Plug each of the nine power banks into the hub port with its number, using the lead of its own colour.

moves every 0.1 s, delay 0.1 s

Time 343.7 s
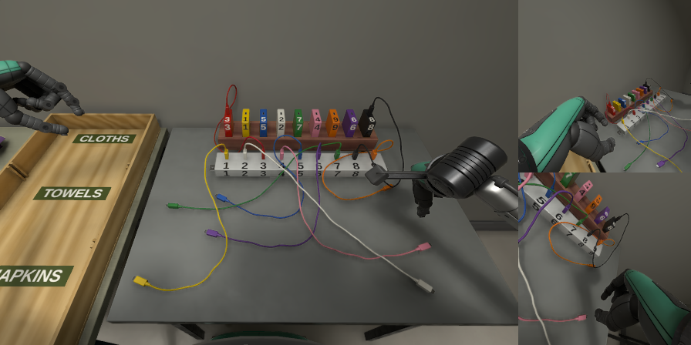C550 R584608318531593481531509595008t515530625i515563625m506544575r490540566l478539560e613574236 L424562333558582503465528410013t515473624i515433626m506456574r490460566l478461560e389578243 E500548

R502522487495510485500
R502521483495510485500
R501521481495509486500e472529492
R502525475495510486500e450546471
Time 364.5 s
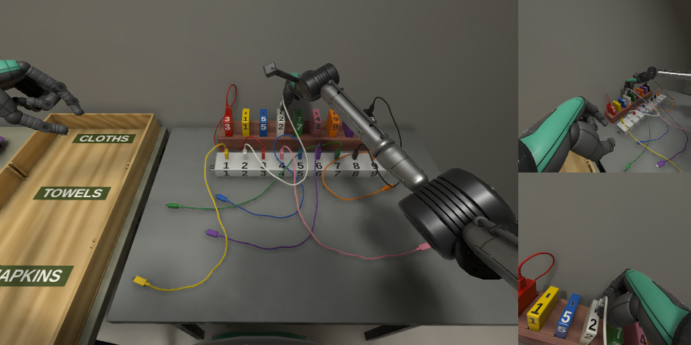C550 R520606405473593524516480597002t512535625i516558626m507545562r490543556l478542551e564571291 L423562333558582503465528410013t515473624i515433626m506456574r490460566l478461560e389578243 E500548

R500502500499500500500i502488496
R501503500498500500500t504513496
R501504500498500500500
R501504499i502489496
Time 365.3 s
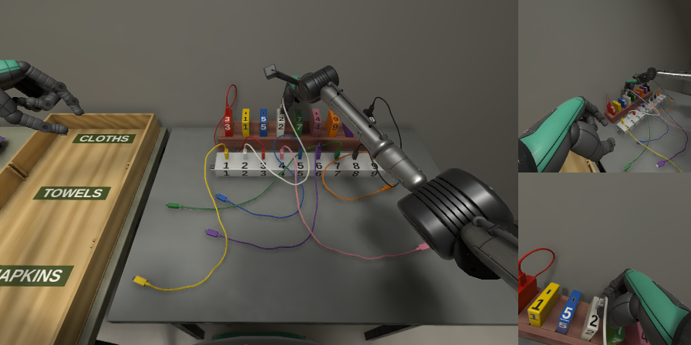C550 R520608404473594522517482597002t512535625i517559626m507545563r490543556l478542551e563571292 L423562333558582503465528410013t515473624i515433626m506456574r490460566l478461560e389578243 E500548

R500501505488500499500t503516495i501485495
R500501505487500500500t504518494i502484494
R500502504491500500500t504520493i503482493
R500504502t504518494i502484494
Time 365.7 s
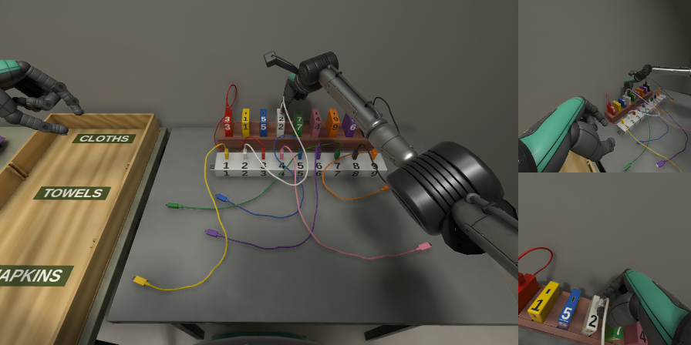C550 R520608406472596507517498599002t512535625i517558626m507545563r490543556l478542551e558563296 L424562333558582503465528410013t515473624i515433626m506456574r490460566l478461560e389578243 E500548

R500504501t505519493i502482493
R500504501t505521492i502481492
Rt506522492i504480492
hold
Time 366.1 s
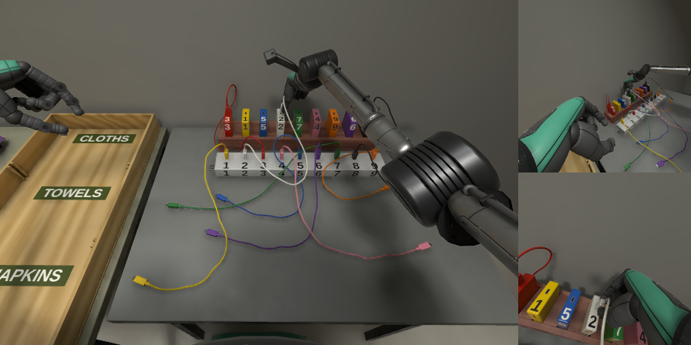C550 R520608406473596506517499599001t511535624i516558625m507545562r490543556l478542551e555561298 L423562333558582503465528411013t515473624i515433626m506456574r490460566l478461560e389578243 E500548

hold
hold
hold
R498503500
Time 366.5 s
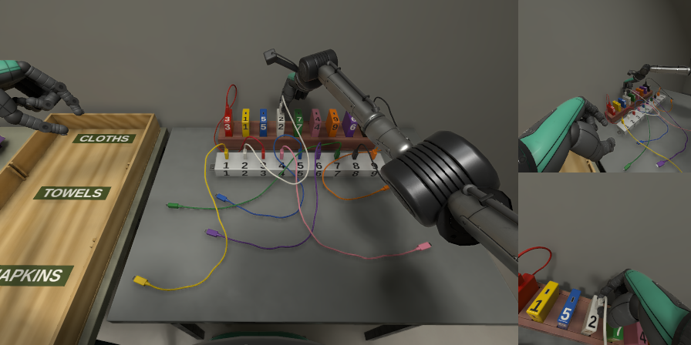C550 R520608406473596505517499599000t512536624i522557626m507545563r490543556l478542551e555560298 L423562333558582503465528411013t515473624i515433626m506456574r490460566l478461560e389578243 E500548

R497502500
R496502500
R496503500
hold
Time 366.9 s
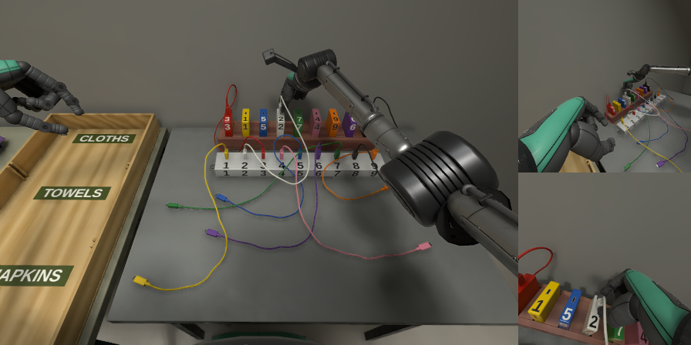C550 R519608406473596505517499599000t512536624i522557626m507545563r490543556l478542551e555560298 L423562333558582503465528411013t515473624i515433626m506456574r490460566l478461560e389578243 E500548

hold
R498503501
hold
hold
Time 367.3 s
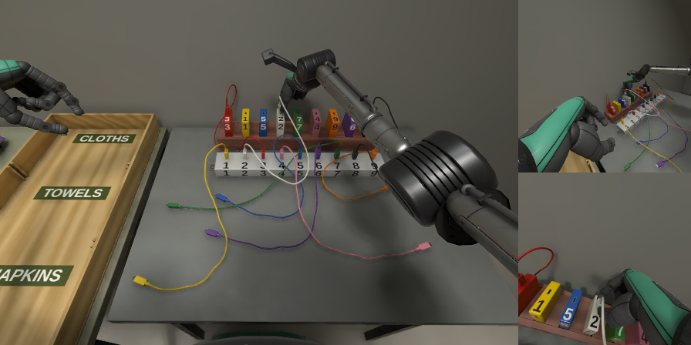C550 R519608406473596505517499599000t512536624i522557626m507545563r490543556l478542551e555560298 L423562333558582503465528411013t515473624i515433626m506456574r490460566l478461560e389578243 E500548

hold
Rt506524491i498477490l501500500
R498504501t507533485i500470484
R499506501t508534484i502468482
R500508500
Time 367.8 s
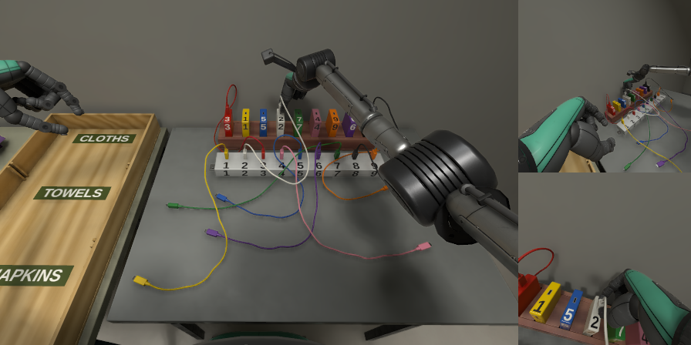C550 R519608406473596506517499599000t509537624i516557626m507545562r490543556l478542551e554560298 L423562333558582503465528411013t515473624i515433626m506456574r490460566l478461560e389578243 E500548

R500509500t510534484
R500510500
hold
hold
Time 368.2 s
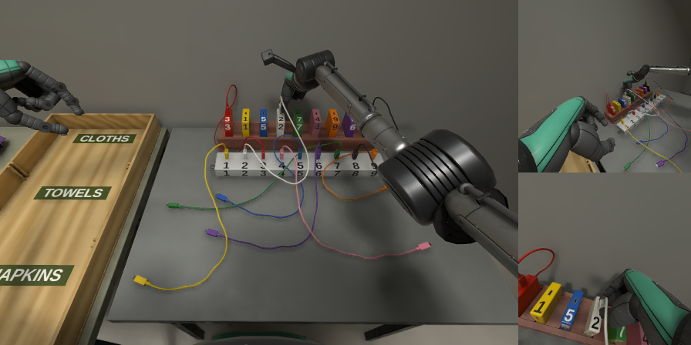C550 R519608407473596506517498599000t508537624i516557625m507545563r490543556l478542551e554560299 L423562333558582503465528411013t515473624i515433626m506456574r490460566l478461560e389578244 E500548

R500507500499505500500t510530487i505471486
R501504499499511500500t510528489i505474488
R500504499500513500500t510526490i504476489
R500504500500512499500t510524491i504477490
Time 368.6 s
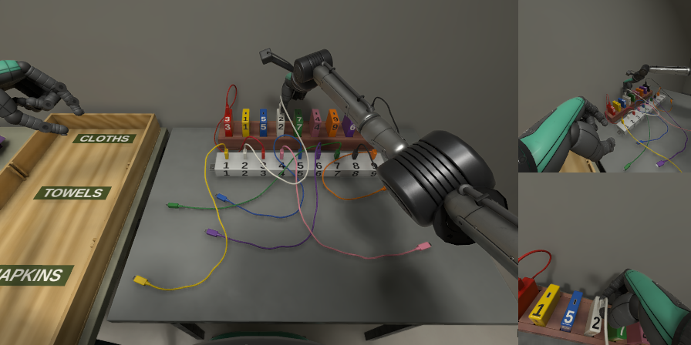C550 R519608406473596507524499597000t508537624i517557626m507545562r490543556l478542551e554561298 L423562333558582503465528411013t515473624i515433626m506456574r490460566l478461560e389578243 E500548

R500504500500508500500
R500504500500504500500t509523492i504478491
Ri504479491
Rt509522492
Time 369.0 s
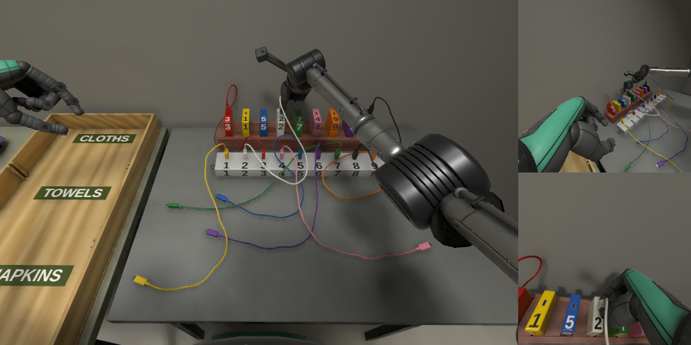C550 R519608406474596511535499594000t507536624i516557626m507545562r490543556l478542551e553561298 L424562333558582503465528411013t515473624i515433626m506456574r490460566l478461560e389578243 E500548

Rt510526490i505476489
R500505500t511533485i506469484
R500507500t511534484i507468483
R500509500
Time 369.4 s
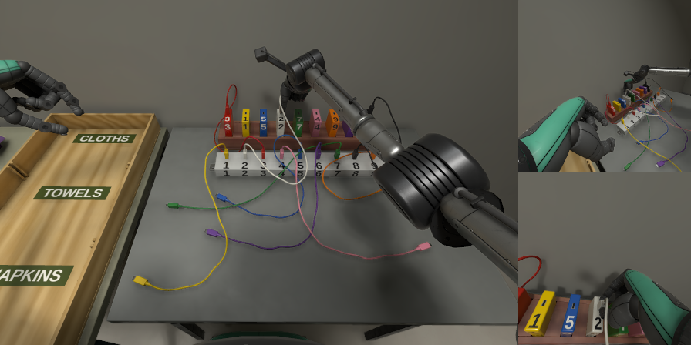C550 R519608406474596511535499594000t507537624i516557625m507545562r490543556l478542551e553561298 L424562333558582503465528411013t515473624i515433626m506456574r490460566l478461560e389578243 E500548

R500510500t512534484i506468482
R500510500
hold
R500510500
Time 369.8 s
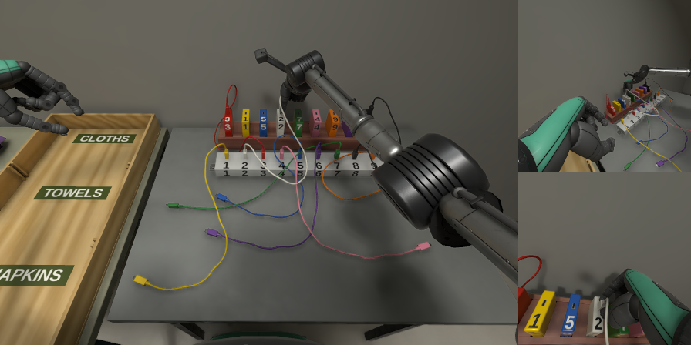C550 R519609407474596511535498594000t506537623i517556625m507545563r490543556l478542551e553561298 L423562333558582503465528411013t515473624i515433626m506456574r490460566l478461560e389578244 E500548

hold
R500509500t512533485i505469483
R500504500t512531487i505471485
R500499499500500500500t511530488i504472486
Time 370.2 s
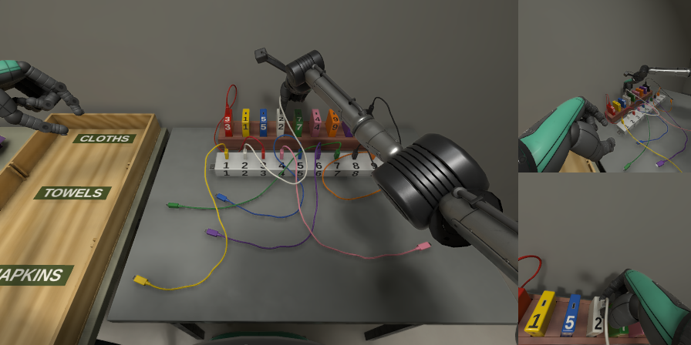C550 R519608407474596511535499594000t507537623i517557625m507545563r490543556l478542551e553561298 L424562333558582503465528411013t515473624i515433626m506456574r490460566l478461560e389578244 E500548

R500495500501500501500t511529488i504473486
R500492499503502501500i504473487e509503498
R499492498506505501500t511525490i503476489
R499494496509509501500t511526489i503475488
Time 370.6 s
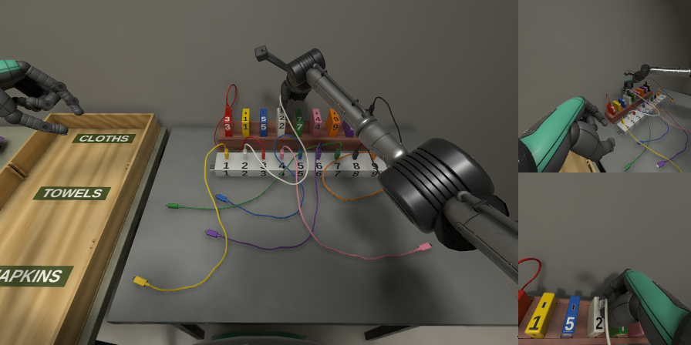C550 R519607406474595515538496592000t506537624i517557626m507545563r490543556l478542551e556564296 L423562333558582503465528410013t515473624i515433626m506456574r490460566l478461560e389578243 E500548

R500498496509509501500t511524491i503477490
R500499498507507501500t510516495i501484494
R499499499504504501500t510513497i501487496
hold
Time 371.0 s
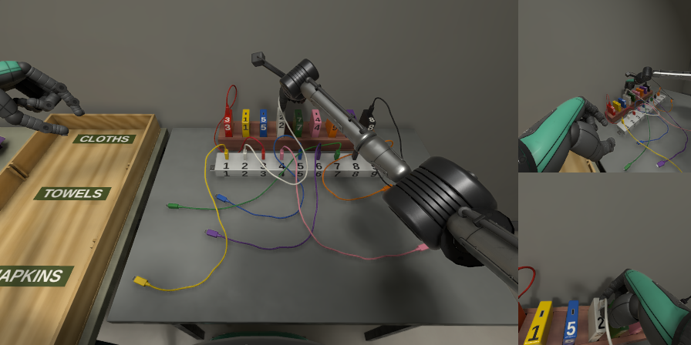C550 R519606405475593527547488587000t507537624i516558626m507545562r490543556l478542551e558568294 L423562333558582503465528410013t515473624i515433626m506456574r490460566l478461560e389578243 E500548

Ri502486495
Rt508517495i502484494
Rt508520494i502482493
Rt508522493i502480492
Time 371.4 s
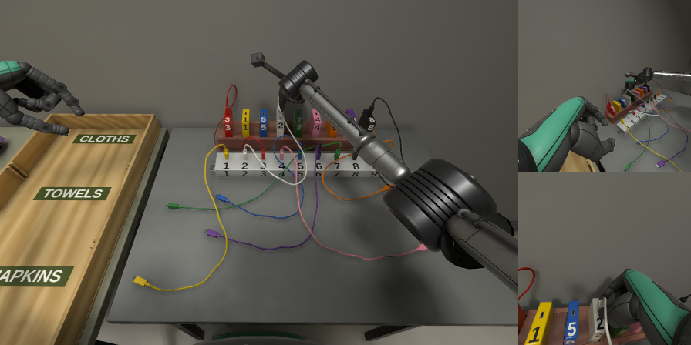C550 R519606405475593528548487587001t509536624i517557626m507545563r490543556l478542551e558569294 L424562333558582503465528410013t515473624i515433626m506456574r490460566l478461560e389578243 E500548

Rt508524491i502477490
Rt509527490i505475489
Rt509528489i505474488
R501501500499498500500t509526490i503475489
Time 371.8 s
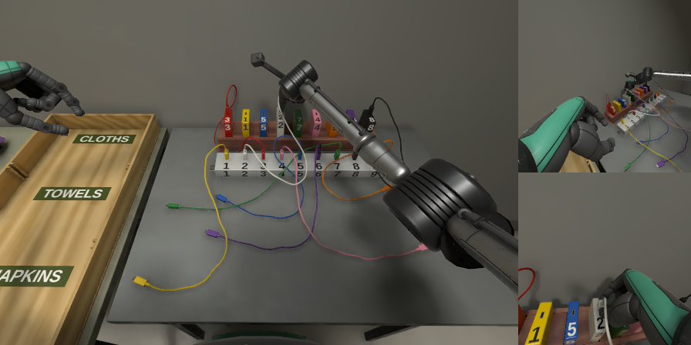C550 R519606405475593528548487587000t508536624i516557626m507545563r490543556l478542551e558568294 L424562333558582503465528410013t515473624i515433626m506456574r490460566l478461560e389578243 E500548

R502504501498495499500t510525491i505476490
R503506502498492499500t510524491i504477490
R502506501497490499500
R502506501495488498500t509521493i503481492
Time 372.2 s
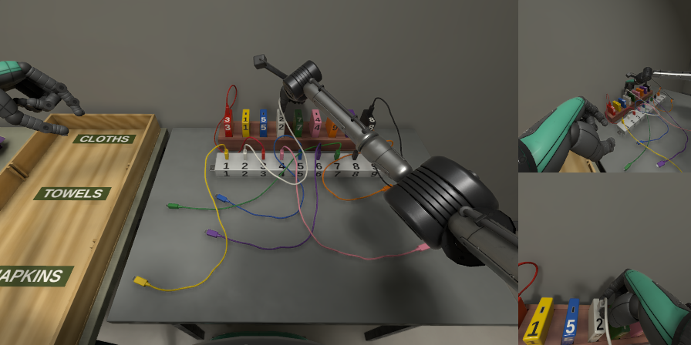C550 R519608406474594523540489591000t507536624i517557626m507545563r490543556l478542551e558568294 L424562333558582503465528410013t515473624i515433626m506456574r490460566l478461560e389578243 E500548

R502506502494485498500t509522493i502479491
R502506502494484498500t510523492
R502505502494484498500
R501505502494486498500t507522492
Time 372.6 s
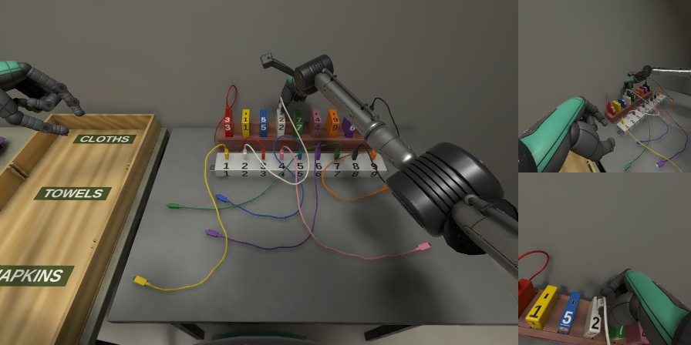C550 R520609406473596511521495598000t511537625i524556626m507545563r490543556l478542551e558564297 L424562334558582503465528411013t515473624i515433626m506456574r490460566l478461560e389578243 E500548

R500504502495488498500i495480491
hold
hold
hold
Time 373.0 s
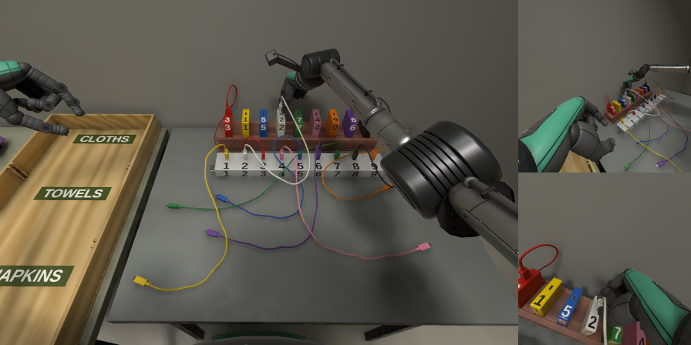C550 R520608407474596503508499600000t511536625i522557626m507545563r490543556l478542551e555558299 L424562333558582503465528411013t515473624i515433626m506456574r490460566l478461560e389578243 E500548

hold
Rt506520493i498482492
R500504499t506518494i498483493
Rt505516495i498484494
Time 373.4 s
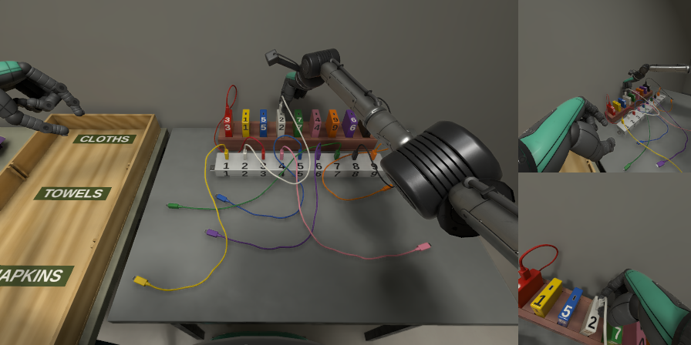C550 R520608407474596503507499600000t510537625i518558626m507545563r490543556l478542551e555558299 L424562333558582503465528411013t515473624i515433626m506456574r490460566l478461560e389578243 E500548

R500504499i500485494
Rt506515496i501485495
Rt506515496i502486495
hold
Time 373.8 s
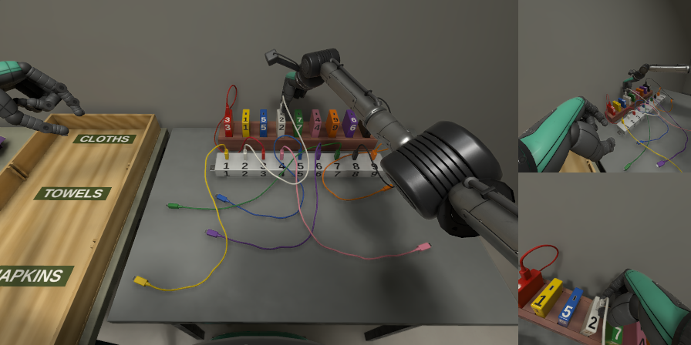C550 R520608406474596503507499600001t510535625i516558626m507545563r490543556l478542551e555558299 L424562333558582503465528411013t515473624i515433626m506456574r490460566l478461560e389578243 E500548

Rt506515496
Rt506515496i502487496
hold
Ri502486495
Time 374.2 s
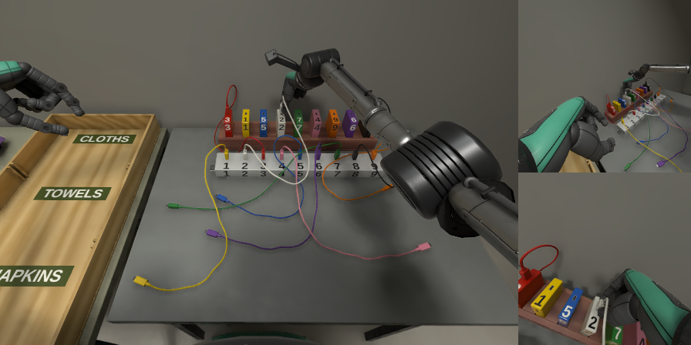C550 R520608406474596503507499600002t511535625i516558626m507545563r490543556l478542551e555558299 L424562333558582503465528411013t515473624i515433626m506456574r490460566l478461560e389578243 E500548

R500504498499504500500t505516495
R500504498499509500500t505517495i502485495
R500504498500511499500
R500505498500510499500
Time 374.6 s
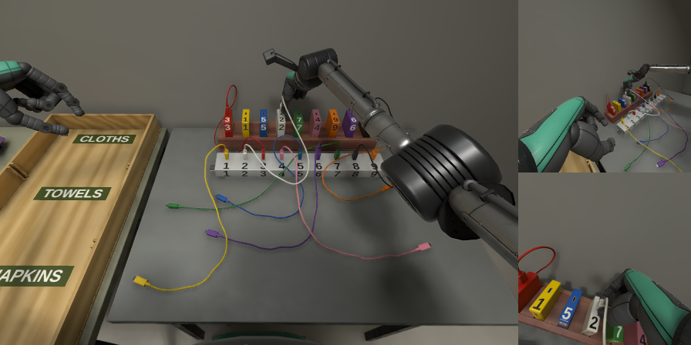C550 R520608406474596505517499599001t511535625i516558626m507545563r490543556l478542551e555559299 L424562333558582503465528411013t515473624i515433626m506456574r490460566l478461560e389578243 E500548

R500506498499507500500
R500508498
hold
hold
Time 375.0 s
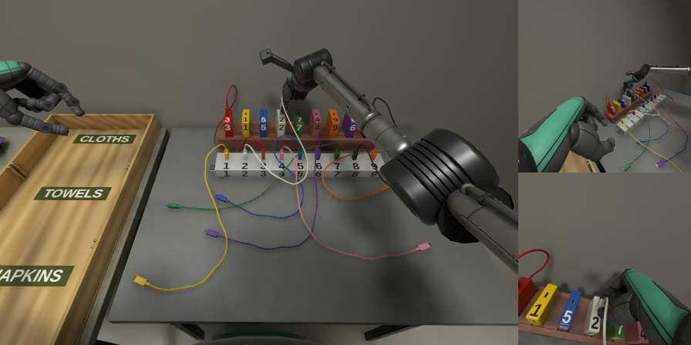C550 R520609406474596507523499597001t511535625i516558626m507545563r490543556l478542551e555560299 L424562333558582503465528411013t515473624i515433626m506456574r490460566l478461560e389578243 E500548

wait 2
R500508499499495499500t506524491i504478491m500499501l500500501
R500510500499490499500t507533486i506469485
R500512500499490500500t508534485i506468484
R501514499499494500500
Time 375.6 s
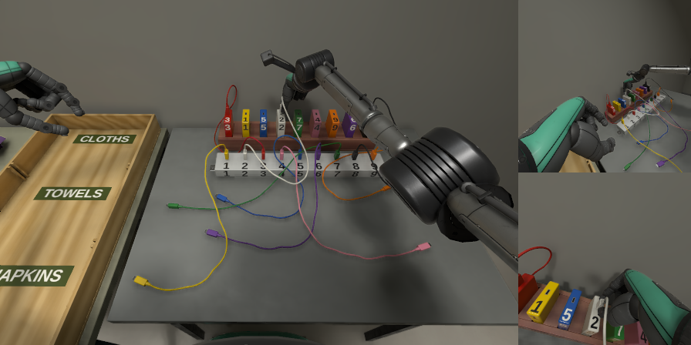C550 R519609407474597505514499599000t510536625i517557626m507545563r490543556l478542551e554558299 L424562334558582503465528411013t515473624i515433626m506456574r490460566l478461560e389578243 E500548

R501517499m500501499l501500499
R501519499
hold
hold
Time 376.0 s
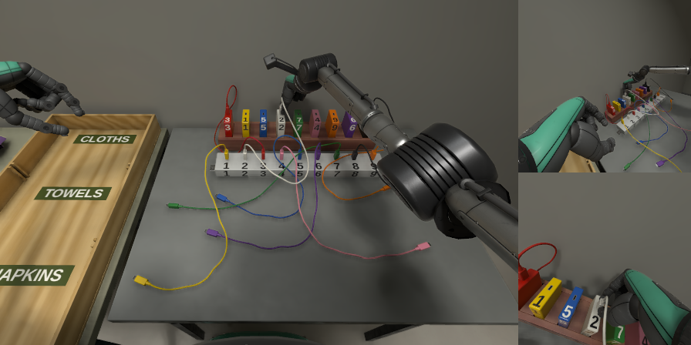C549 R519610407474596504510498599001t511536625i517557626m507545563r490543556l478542551e554558300 L424562334558582503465528411013t515473624i515433626m506456574r490460566l478461560e389579244 E500548

R501510499t508533485
R500506500t507525490i504477489m500499503r500499502l500499501
R500503500t505508496i500493496m500500505r500499504l501499503
R500499500t504496499i499505499m499499509r500497507l501498507
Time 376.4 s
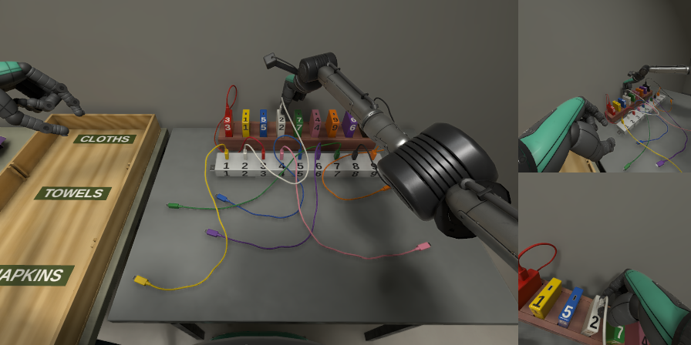C550 R519610407474596504510499599001t510535625i516557626m507545564r490542557l478541551e554558299 L424562333558582503465528411013t515473624i515433626m506456574r490460566l478461560e389578243 E500548

R502491500t505495500i499507500m499499505r500498507l500499505
R504480500t505495500i499507500m500500503r500499505l500499503
R508465499t503497500i499504500m500500502r500500502l500500502
R510455496t501499500i500501500r500500502
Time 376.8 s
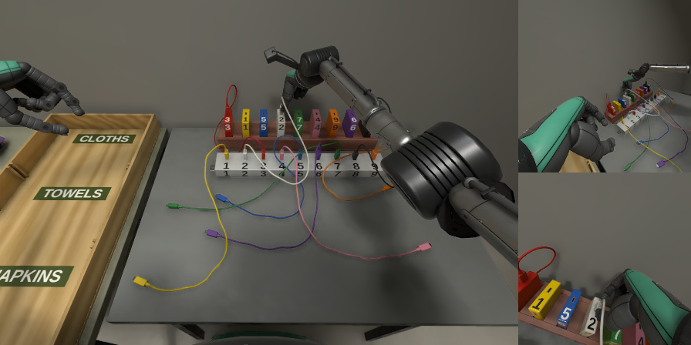C550 R520606406474597503511500599008t515530624i515563625m506544571r490540564l478539557e555558299 L424562333558582503465528410013t515473624i515433626m506456574r490460566l478461560e389578243 E500548

R513453486500499498500t499501500m500500502l500500502e530500498
R515461473500498495500m500500502e538507493
R516479459500497492500
R515495449500496490500m500499501
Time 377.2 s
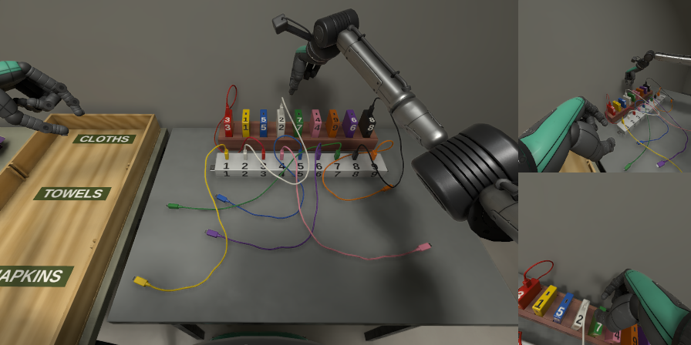C550 R525588401478597504510498600009t515530624i515564625m506544573r490540566l478539559e567559297 L424562333558582503465528410013t515473624i515433626m506456574r490460566l478461560e389578243 E500548

R514505444500496488500
R515508444500496488500
R518510446500496487500
R522512448500495487500
